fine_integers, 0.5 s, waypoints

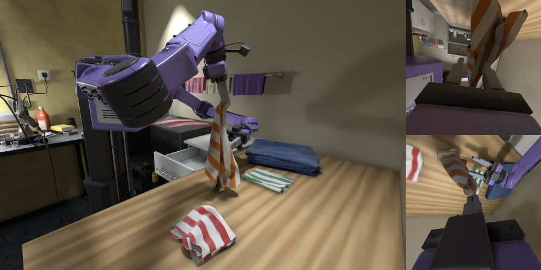R 426 -87 1192, 24 33 -91, -2 94 33, 3. L 429 -11 999, -52 -82 -24, 85 -53 0, 44. Base. Camera 450 -720 1230, -15 95 -26, 99 16 1
42586,-8674,119204,269,28549,4925,251,42901,-1066,99880,18299,10045,-14345,4425,0,0,0

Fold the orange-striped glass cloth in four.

42565,-8629,119245,264,28547,4930,441,40721,-4230,98991,18349,9999,-14416,4425,-1,0,-1
